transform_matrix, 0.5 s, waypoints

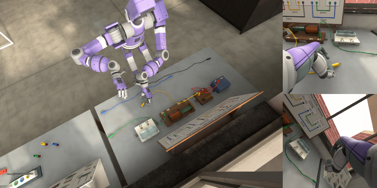R 547 -364 243, 50 -41 -77, 87 17 47, 13, tips 17 27 107, 17 67 108, 6 43 74, -10 40 66. L 557 -228 23, 19 -52 -84, -93 -37 2, 13, tips 17 -27 107, 17 -67 108, 6 -43 74, -10 -40 66. Base. Camera 1053 -364 1158, -45 12 -88, 46 88 -12
right matrix: 0.066 0.866 0.495 0.547 0.898 0.165 -0.409 -0.364 -0.436 0.472 -0.766 0.243; gripper: 0.013; thumb: 0.017 0.027 0.107; index: 0.017 0.067 0.108; middle: 0.006 0.043 0.074; ring: -0.010 0.040 0.066
left matrix: 0.315 -0.930 0.189 0.557 -0.775 -0.367 -0.515 -0.228 0.548 0.016 -0.836 0.023; gripper: 0.013; thumb: 0.017 -0.027 0.107; index: 0.017 -0.067 0.108; middle: 0.006 -0.043 0.074; ring: -0.010 -0.040 0.066
base: 0.000 0.000 0.000

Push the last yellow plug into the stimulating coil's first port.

right matrix: 0.066 0.866 0.495 0.547 0.898 0.165 -0.408 -0.364 -0.435 0.472 -0.767 0.243; index: 0.017 0.066 0.108
left matrix: 0.380 -0.898 0.221 0.560 -0.770 -0.440 -0.461 -0.243 0.512 0.005 -0.859 -0.003; gripper: 0.010; thumb: 0.017 -0.029 0.107; index: 0.017 -0.064 0.108; middle: 0.006 -0.044 0.074; ring: -0.010 -0.040 0.065
